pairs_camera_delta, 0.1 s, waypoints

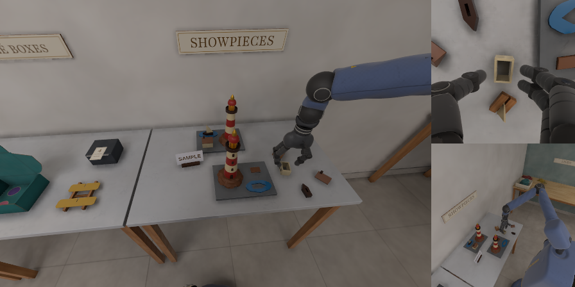R 331 82 755, 1 72 69, -99 -7 9, 58, tips 0 -42 176, 15 39 178, -15 39 178. Base. Camera 651, 0 -72 -69

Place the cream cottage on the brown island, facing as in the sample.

position x=+0 y=+17 z=+17 rotation rx=+0.0 ry=+0.0 rz=+0.1 grip=-2 thumb thumb_x=+0 thumb_y=+2 thumb_z=+0 index index_x=+0 index_y=-1 index_z=+0 middle middle_x=+0 middle_y=-1 middle_z=+0 | base forward=+0 left=+1 turn_left=+0.0
